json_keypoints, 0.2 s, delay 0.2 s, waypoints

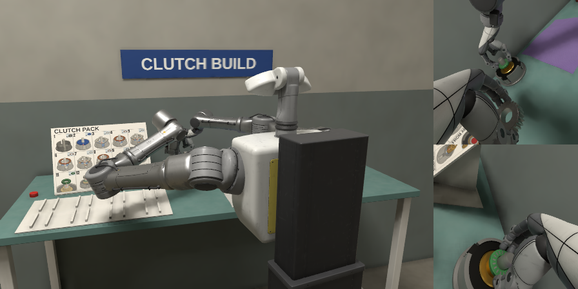R 855 82 81, 4 -2 -100, 74 67 2, 44, tips 13 18 134, 26 77 135, 7 78 135, -11 47 60. L 645 197 123, 3 0 -100, -93 37 -3, 48, tips 13 -18 134, 26 -82 135, 7 -83 135, -11 -47 60. Base. Camera -757 542 564, 90 -36 -25, -37 -93 0
{"right": {"points": [850.4, 83.9, 200.6, 831.2, 60.5, 80.2, 878.3, 103.1, 81.2], "thumb": [13.1, 17.5, 134.1], "index": [25.6, 76.6, 135.4], "middle": [6.9, 77.8, 135.4], "ring": [-10.7, 46.9, 60.2]}, "left": {"points": [640.4, 196.9, 242.8, 613.0, 209.8, 121.8, 676.1, 184.4, 124.0], "thumb": [13.2, -18.0, 133.9], "index": [26.1, -81.7, 135.4], "middle": [7.1, -82.6, 135.2], "ring": [-10.8, -47.0, 60.3]}, "base": [0.0, 0.0, 0.000]}

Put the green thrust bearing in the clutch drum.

{"right": {"points": [849.8, 83.7, 199.3, 836.0, 65.3, 79.0, 872.9, 98.4, 79.9], "thumb": [10.2, 28.6, 132.1], "index": [24.6, 71.7, 134.4], "middle": [7.6, 72.7, 134.3], "ring": [-10.7, 47.0, 60.2]}, "left": {"points": [640.2, 196.0, 243.8, 619.6, 206.5, 123.0, 669.2, 186.5, 124.7], "thumb": [10.3, -52.6, 124.7], "index": [23.9, -64.9, 132.4], "middle": [6.8, -65.5, 129.9], "ring": [-10.8, -47.1, 60.3]}}
